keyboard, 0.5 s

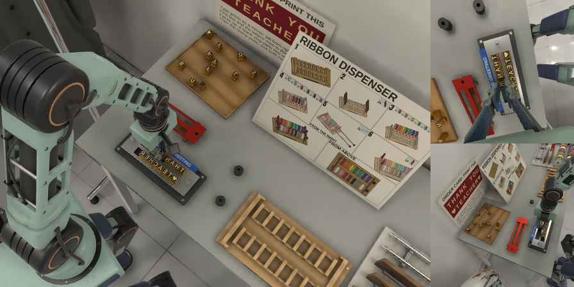R -113 1064 430, 0 100 0, -62 0 -78, 14. Camera 1129, 3 92 39, 100 -3 0

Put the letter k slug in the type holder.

> d1 f5 s2 x6
